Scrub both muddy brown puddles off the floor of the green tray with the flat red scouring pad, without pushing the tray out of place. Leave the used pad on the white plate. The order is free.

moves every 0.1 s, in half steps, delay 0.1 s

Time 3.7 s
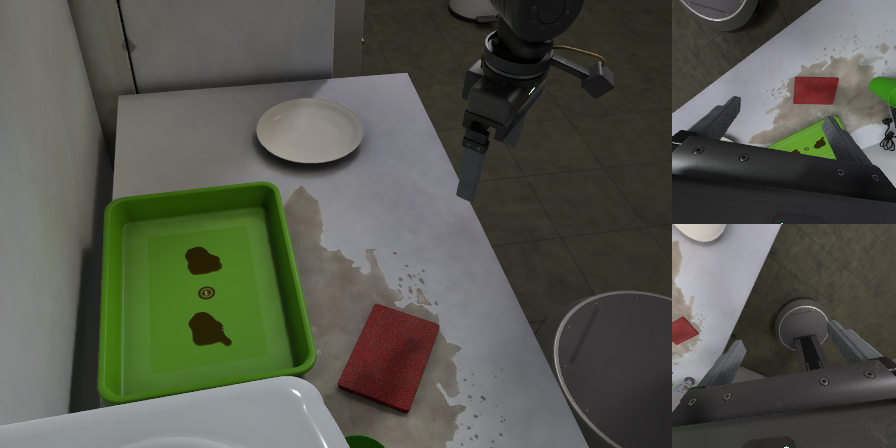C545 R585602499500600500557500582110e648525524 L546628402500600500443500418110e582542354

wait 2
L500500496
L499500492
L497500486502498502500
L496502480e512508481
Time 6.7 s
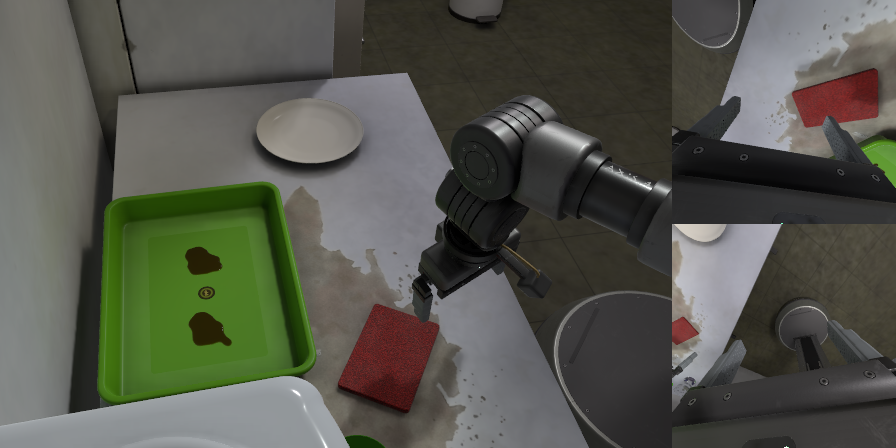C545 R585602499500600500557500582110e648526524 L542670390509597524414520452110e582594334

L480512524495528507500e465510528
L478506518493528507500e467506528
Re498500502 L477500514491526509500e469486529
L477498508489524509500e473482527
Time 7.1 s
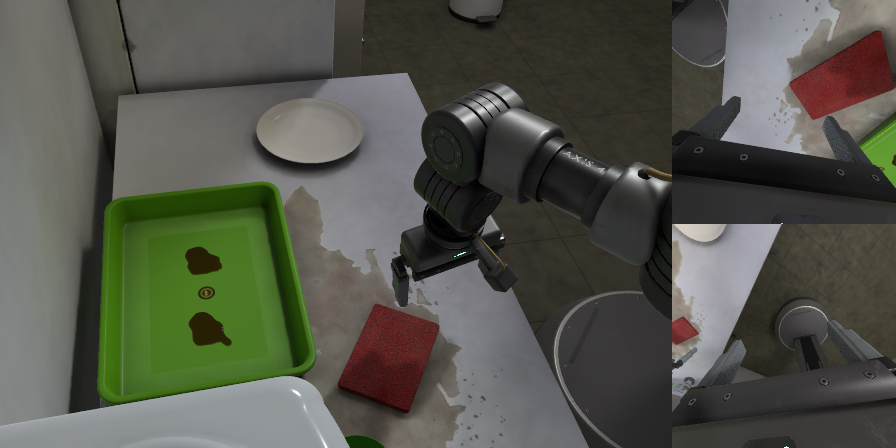C545 R585602499500600500557500582110e648525524 L538672394509598520407515468110e575596340

Re500504500 L472490505489526509500e473472529
L470486501487526509500e473474529
L474486497489520509500e482476524
L479488494489516507500e486480518
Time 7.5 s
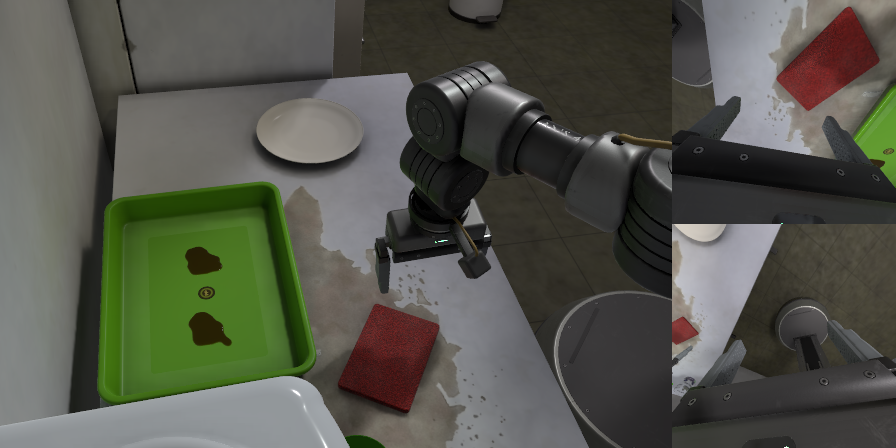C545 R585602499500600500557500582110e648526524 L532670395506599510401507485110e570592345

L479486494491514507500e488476517
L481486494490512505500
L483486494492510505500
L489490493494508505500
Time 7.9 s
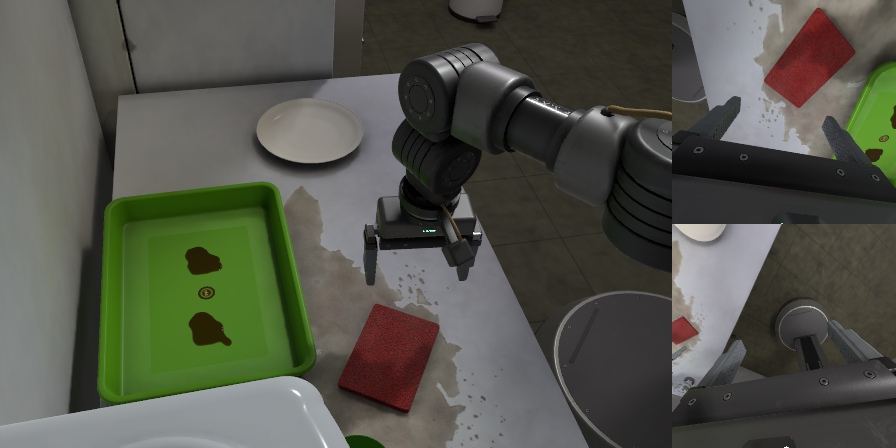C545 R585602499500600500557500582110e648526524 L528668394502600503400502495110e567587349

R500500500 L491490495496506502500e497488506
L494492497496504502500e497486506
L496496498
hold
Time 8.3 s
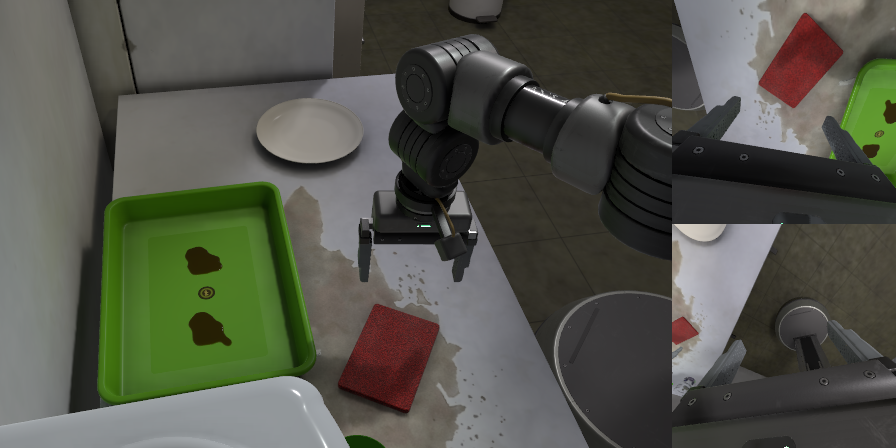C545 R585602499500600500557500582110e648526524 L526666393500600500400500499110e566585350

hold
hold
L500512498488508501500
L500524496472518501500
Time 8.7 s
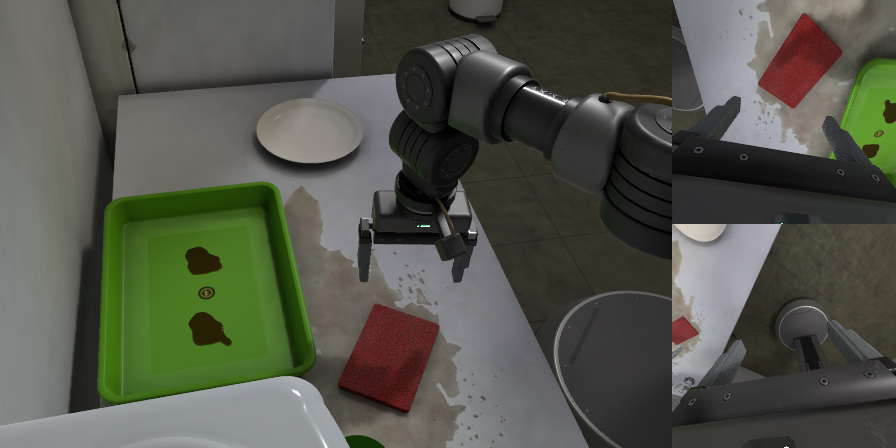C545 R585602499500600500557500582110e648526524 L526666393500600499400500499110e566585350

L500538496458528502500
L500546496450532505500
L499552494447536510500
L497552494447536514500e445506614
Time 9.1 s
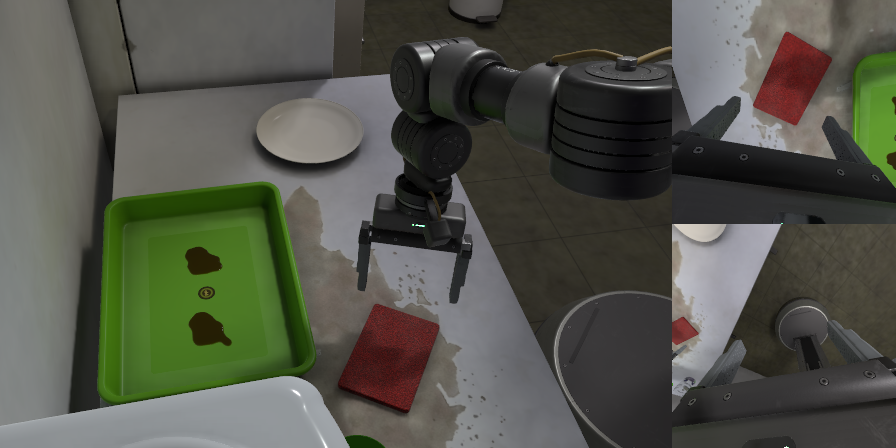C545 R585602499500600500557500582110e648526524 L526675392494595470402500519110e557583363

L498546498455530515500e455510609
L498536502467522513500e467518592
L500520502483512508500e483514552
L500508500494506503500
